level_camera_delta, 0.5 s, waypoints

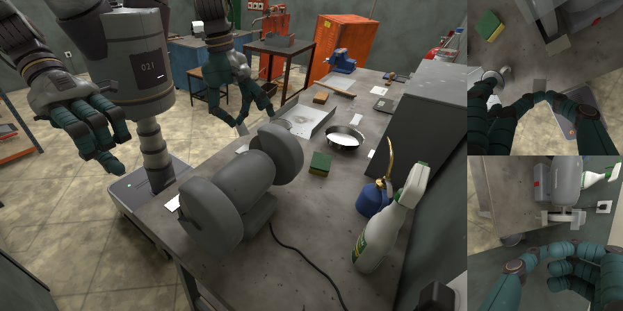R -274 340 390, 57 68 -45, 53 -73 -43, 0, tips 0 0 232, 37 17 173, 0 18 174, -37 17 173. L 4 406 713, 18 98 -6, -90 14 -41, 0, tips 0 14 231, 37 -126 232, 0 -10 234, -37 -126 232. Camera 547, 0 63 78, 100 0 0

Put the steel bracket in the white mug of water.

R500500500t500500500i500500500m500500500r500500500 L550465517531522518500t500489495i500502500m500518491r500502500
